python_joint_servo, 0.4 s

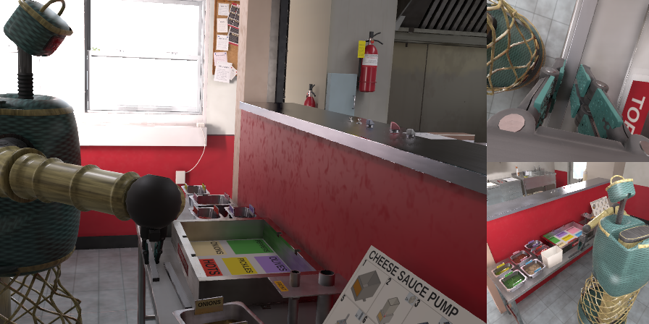R joints 91 28 74 136 80 56 -2, 402 101 27, -13 36 -93, 94 35 0, 19. Torso joints 579. Camera 825 -1534 630, -9 98 -17, 99 9 4
arm.servo_j([1.586, 0.493, 1.288, 2.365, 1.397, 0.981, -0.043])
arm.gripper.move(0.019)
torso.move(0.579)

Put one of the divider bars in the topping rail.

arm.servo_j([1.647, 0.500, 1.351, 2.367, 1.512, 1.006, -0.069])
arm.gripper.move(0.000)
torso.move(0.577)
